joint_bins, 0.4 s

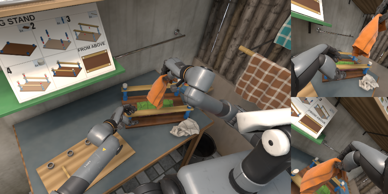R joints 58 24 -39 126 12 -104 55, 538 20 1214, 46 9 -88, 87 16 47, 0, tips 16 37 124, 24 50 125, 6 53 126, -13 48 121. L joints -8 80 -13 136 61 -12 66, 498 157 1023, 11 -82 -56, -98 1 -21, 44, tips 17 -17 123, 26 -77 124, 6 -77 124, -15 -77 121. Torso joints 655. Base. Camera -51 303 1730, 66 -23 -71, -27 -96 7

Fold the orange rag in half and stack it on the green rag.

128 128 128 128 128 128 128 0 128 128 128 128 128 128 128 128 128 128 128 128 128 128 128 128 128 128 128 118 128 128 128 128 128 128 128 128 128 128 128 128 128 128 128 128
